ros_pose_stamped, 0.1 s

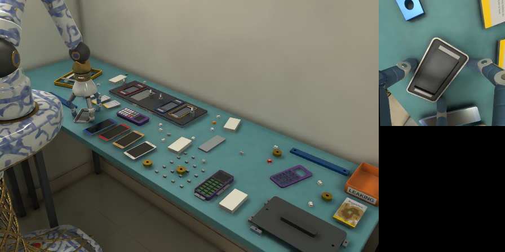R 367 57 815, 0 0 -100, 61 -79 0, 89, tips 0 -53 147, 45 26 147, -45 26 146. Base. Camera -365 -1036 1516, 67 53 -51, 63 -77 2
pose: {position: {x: 0.3670, y: 0.0572, z: 0.8147}, orientation: {x: -0.947, y: -0.322, z: -0.001, w: 0.001}}
gripper: {position: 0.0889}
thumb: {thumb_x: 0.0000, thumb_y: -0.0527, thumb_z: 0.1468}
index: {index_x: 0.0453, index_y: 0.0264, index_z: 0.1465}
middle: {middle_x: -0.0454, middle_y: 0.0258, middle_z: 0.1465}
base: {forward: 0.0000, left: 0.0000, turn_left: 0.000}

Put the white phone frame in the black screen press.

pose: {position: {x: 0.3671, y: 0.0573, z: 0.8134}, orientation: {x: -0.947, y: -0.322, z: 0.000, w: 0.001}}
gripper: {position: 0.0851}
thumb: {thumb_x: 0.0000, thumb_y: -0.0497, thumb_z: 0.1468}
index: {index_x: 0.0432, index_y: 0.0245, index_z: 0.1465}
middle: {middle_x: -0.0426, middle_y: 0.0249, middle_z: 0.1464}
base: {forward: 0.0001, left: -0.0001, turn_left: 0.000}
